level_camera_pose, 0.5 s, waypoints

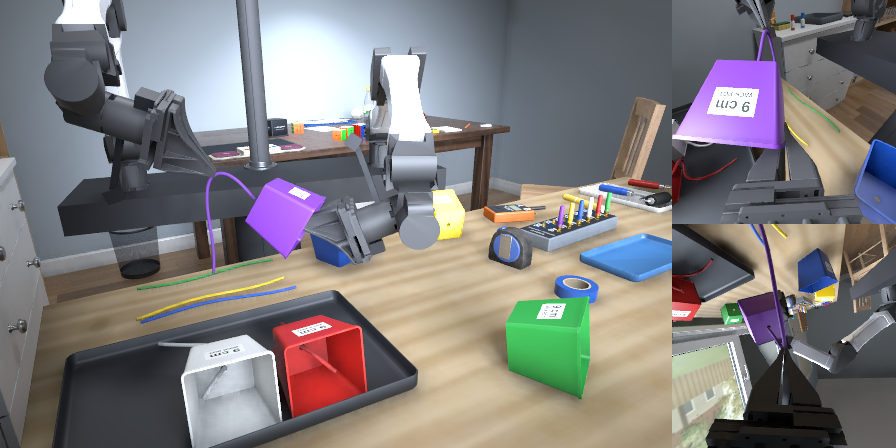R -198 150 671, 92 36 14, -2 -31 95, 1. L -64 239 685, -94 34 1, 2 1 100, 1. Camera 364, -1 34 94, 100 3 0
R450538418592536514498469595001 L484560421406534501502501600001

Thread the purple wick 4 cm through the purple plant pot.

R451538419592536515497468595000 L484560421406534501502501600000
